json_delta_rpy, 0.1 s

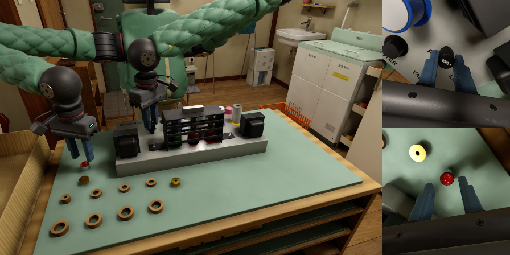R 715 -292 61, 1 0 -100, -50 -87 -1, 38. L 648 -89 102, 0 1 -100, 68 -74 -1, 24. Base. Camera 1303 -129 470, -83 22 -51, 25 97 0

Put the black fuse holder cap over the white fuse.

{"right": {"position": {"x": 0.5, "y": 0.0, "z": -0.4}}, "left": {"position": {"x": 0.5, "y": 0.0, "z": -0.4}, "grip": 0.09}}
